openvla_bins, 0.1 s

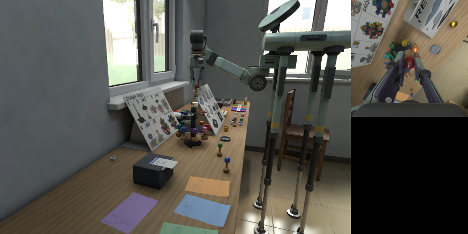R 114 -179 1185, 0 97 25, 98 -4 17, 19. Base. Camera 436, 0 -97 -25

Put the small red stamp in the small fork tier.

133 132 124 128 128 128 0 128 128 128
